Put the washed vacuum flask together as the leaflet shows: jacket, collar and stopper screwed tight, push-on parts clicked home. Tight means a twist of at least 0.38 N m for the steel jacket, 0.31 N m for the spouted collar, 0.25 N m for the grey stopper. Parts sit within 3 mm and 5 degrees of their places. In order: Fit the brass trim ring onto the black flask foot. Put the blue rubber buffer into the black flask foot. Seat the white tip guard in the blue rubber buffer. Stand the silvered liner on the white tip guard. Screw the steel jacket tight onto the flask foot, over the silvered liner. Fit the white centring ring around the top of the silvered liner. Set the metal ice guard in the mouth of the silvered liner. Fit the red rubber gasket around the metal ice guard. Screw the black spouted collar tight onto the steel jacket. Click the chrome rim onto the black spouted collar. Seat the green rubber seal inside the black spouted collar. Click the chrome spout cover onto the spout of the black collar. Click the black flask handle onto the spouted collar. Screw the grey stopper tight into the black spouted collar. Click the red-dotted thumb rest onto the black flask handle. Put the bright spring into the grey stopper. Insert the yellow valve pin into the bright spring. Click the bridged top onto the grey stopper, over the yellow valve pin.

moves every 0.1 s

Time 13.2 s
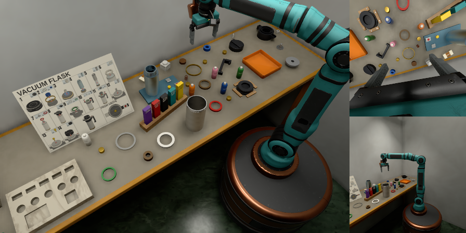C553 R536688502500600500411500454110

R501499499500500500495
R501501500
R500504503
R498513509500498500500
R496523515500497500500
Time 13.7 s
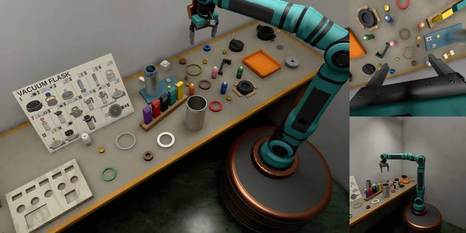C553 R536691504500600500412500453105

R494535522500496500500
R492544528500495500500
R491551531500494500500
R491556529500494501500
R494559524501495501500
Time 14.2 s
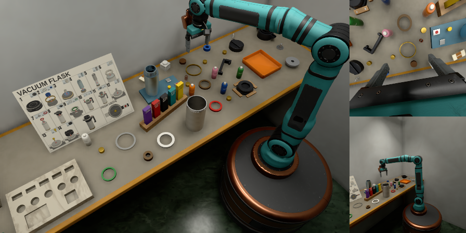C553 R531712516500600499416500446105

R496561517
R498557510501498500500
R499550505
R500538502
R501524501
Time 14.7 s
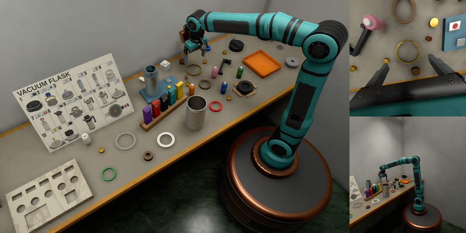C553 R530735520500600500417500444105

R502512500
hold
hold
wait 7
R502498499
hold
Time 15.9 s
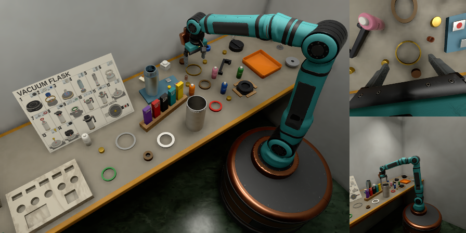C553 R531737520500600500417500444105

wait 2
R501499500
R501503500
R501509499
R501518499
R500525499
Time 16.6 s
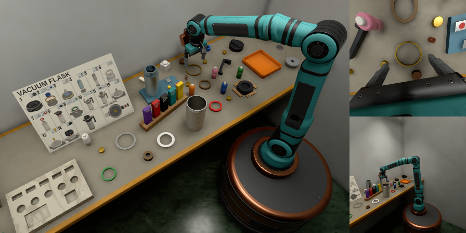C553 R531740520500600500417500444105

R500528499
R500527499
R501521499
R501515500
R501509500
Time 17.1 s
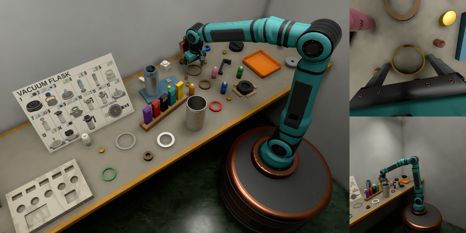C553 R530752520500600500417500444105

R501503500
hold
hold
R501499499500500501479
hold
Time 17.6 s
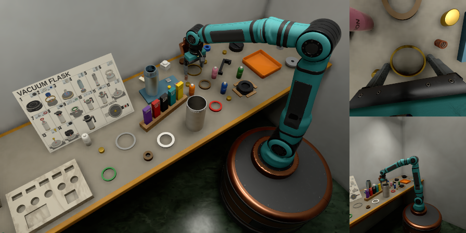C553 R530753520500600500417500444091

hold
R501498500500500500500
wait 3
R501496500
R501490500
R501479500
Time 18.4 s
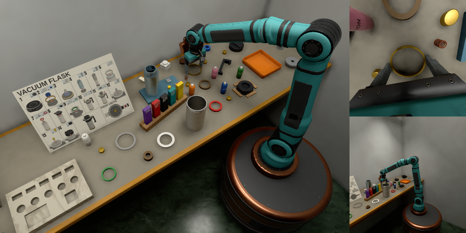C553 R530752520500600500417500444089

R502468499
R505457497500499500500
R509450495500496500500
R519452490500492500500
R530459485500487500500
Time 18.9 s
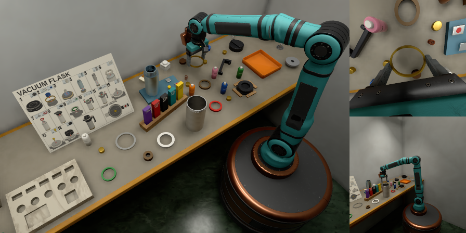C553 R533734519500600500419500441089

R542470478500482500500
R550479473500478500500
R554486471500475500500
R556491470500475500500
R556495470500475499500
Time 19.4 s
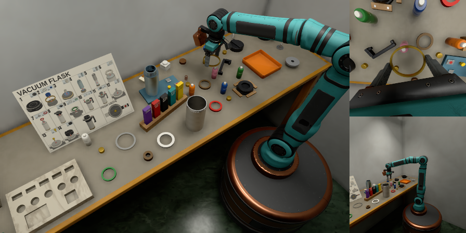C553 R554725507499600500443500418089

R556499470500475499500
R556504470500475499500
R556508471499475500500
R555512471499476500500
R553515471500476500500
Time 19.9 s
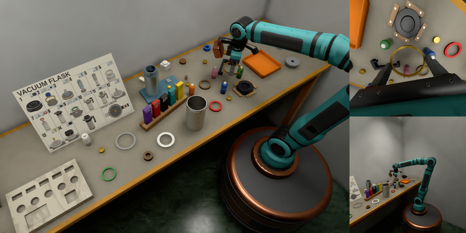C553 R579727494499600500479499402089

R548521473500478499500
R542526477500481499500
R531530484500487499500
R520530489500491500500
R510524494
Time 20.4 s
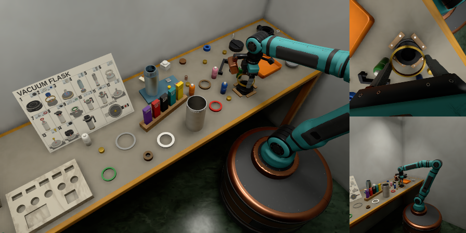C553 R596739485500600500505500400089

R504516497
R501507499
hold
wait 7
R500500500
hold
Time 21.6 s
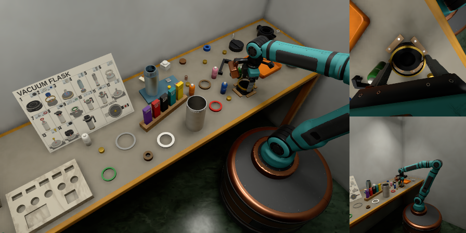C553 R596744485500600500507500400089

hold
R500499499
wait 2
R500500499
R501502500
R502504500
R502505500
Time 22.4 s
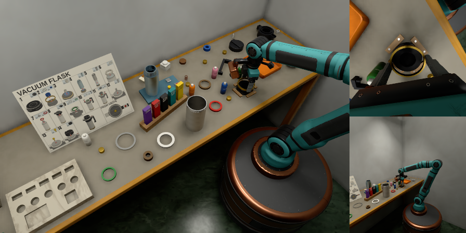C553 R596744485499600500507500400089

R501505500
R500506499
R500506499
R500506499
R500506500
